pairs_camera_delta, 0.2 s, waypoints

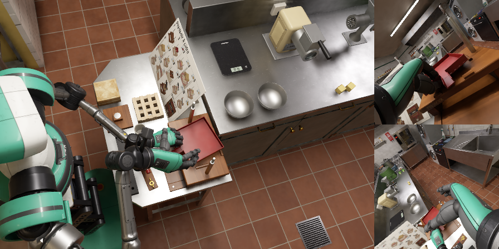R -19 53 956, 29 -45 85, 82 57 2, 96, tips 15 -12 123, 21 106 124, 4 106 125, -13 107 122, -28 104 102. L -40 85 1392, 44 18 88, -86 37 36, 0, tips 16 -41 124, 19 -57 125, 5 -52 125, -12 -50 121, -28 -53 109. Base. Camera 1424, 9 -42 -90

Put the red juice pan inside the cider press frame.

R: position x=+0 y=+0 z=+0 | L: position x=+0 y=+1 z=+3 rotation rx=+0.0 ry=+4.2 rz=+4.1 thumb thumb_x=+0 thumb_y=-27 thumb_z=-13 index index_x=+0 index_y=+17 index_z=-7 middle middle_x=-1 middle_y=+7 middle_z=-4 ring ring_x=+1 ring_y=+4 ring_z=-2 little little_x=+1 little_y=+1 little_z=-1 | base forward=+0 left=+0 turn_left=+0.0
